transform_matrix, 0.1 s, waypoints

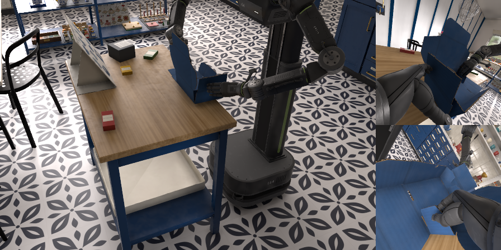R 399 -118 832, 18 12 -98, -27 96 7, 0, tips 14 37 104, 18 47 106, 2 43 104, -11 39 102, -24 41 92. L 328 155 878, -21 -86 -47, -96 28 -7, 81, tips 12 31 88, 17 -110 89, 4 -111 91, -11 -111 87, -26 -106 69. Base. Camera 1031 1338 1651, -33 -74 -59, -91 41 0
right matrix: -0.947 -0.267 0.180 0.399 -0.248 0.961 0.120 -0.118 -0.205 0.069 -0.976 0.832; gripper: 0.000; thumb: 0.014 0.037 0.104; index: 0.018 0.047 0.106; middle: 0.002 0.043 0.104; ring: -0.011 0.039 0.102; little: -0.024 0.041 0.092
left matrix: -0.186 -0.959 -0.214 0.328 -0.431 0.275 -0.859 0.155 0.883 -0.068 -0.465 0.878; gripper: 0.081; thumb: 0.012 0.031 0.088; index: 0.017 -0.110 0.089; middle: 0.004 -0.111 0.091; ring: -0.011 -0.111 0.087; little: -0.026 -0.106 0.069
base: 0.000 0.000 0.000

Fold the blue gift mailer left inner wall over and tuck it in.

right matrix: -0.948 -0.266 0.175 0.394 -0.249 0.962 0.116 -0.119 -0.199 0.066 -0.978 0.821; thumb: 0.014 0.071 0.083; index: 0.016 0.023 0.093; middle: 0.004 0.035 0.099; ring: -0.010 0.035 0.099; little: -0.023 0.042 0.092
left matrix: -0.254 -0.966 -0.042 0.323 -0.574 0.185 -0.798 0.101 0.778 -0.179 -0.602 0.883; thumb: 0.011 0.031 0.089; index: 0.018 -0.111 0.089; ring: -0.010 -0.111 0.088; little: -0.027 -0.105 0.070
base: 0.000 0.001 0.000
